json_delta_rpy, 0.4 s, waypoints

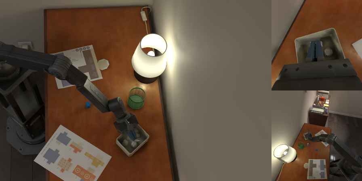R 649 156 822, 77 -20 -61, -25 -97 0, 2. Camera 848 -319 2462, -19 37 -91, 78 62 9

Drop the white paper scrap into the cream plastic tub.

{"arm": {"position": {"x": 0.0, "y": -0.1, "z": 0.0}, "grip": 0.40}}
